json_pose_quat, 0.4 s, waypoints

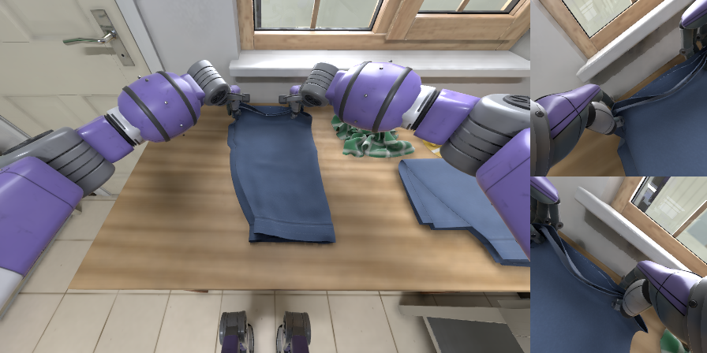R 710 -99 841, 18 1 -98, 98 7 18, 0, tips 18 43 122, 23 59 126, 5 56 125, -12 51 122. L 712 97 841, 17 -3 -98, -98 8 -17, 0, tips 21 -55 120, 21 -70 125, 4 -43 123, -13 -54 122. Base. Head 0 54. Camera 182 0 1214, 58 0 -81, 0 -100 0
{"right": {"position": [0.710, -0.099, 0.841], "rotation": [0.062, 0.678, 0.730, 0.067], "gripper": 0.000, "thumb": [0.018, 0.043, 0.122], "index": [0.023, 0.059, 0.126], "middle": [0.005, 0.056, 0.125], "ring": [-0.012, 0.051, 0.122]}, "left": {"position": [0.712, 0.097, 0.841], "rotation": [0.053, -0.673, 0.734, -0.070], "gripper": 0.000, "thumb": [0.021, -0.055, 0.120], "index": [0.021, -0.070, 0.125], "middle": [0.004, -0.043, 0.123], "ring": [-0.013, -0.054, 0.122]}, "base": [0.000, 0.000, 0.000], "head": [-0.002, 0.951]}

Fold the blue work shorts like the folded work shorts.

{"right": {"position": [0.721, -0.099, 0.830], "rotation": [0.006, 0.681, 0.733, 0.008], "thumb": [0.018, 0.065, 0.112], "index": [0.020, 0.041, 0.118], "middle": [0.005, 0.048, 0.121]}, "left": {"position": [0.723, 0.097, 0.829], "rotation": [-0.004, -0.679, 0.734, -0.010], "thumb": [0.018, -0.070, 0.111], "index": [0.020, -0.055, 0.121], "middle": [0.005, -0.040, 0.121]}, "head": [-0.002, 0.948]}
